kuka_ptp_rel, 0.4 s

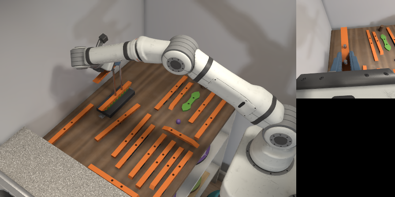R joints -8 56 58 -50 86 -62, 740 -73 233, -9 -78 -62, -99 11 0, 19. Torso joints 506. Base. Camera 106 820 1168, 32 -60 -73, -88 -48 0

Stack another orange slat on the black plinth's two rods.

PTP_REL {A1 0.63, A2 1.51, A3 1.58, A4 2.24, A5 -3.97, A6 1.62}
GRIP(9.0)
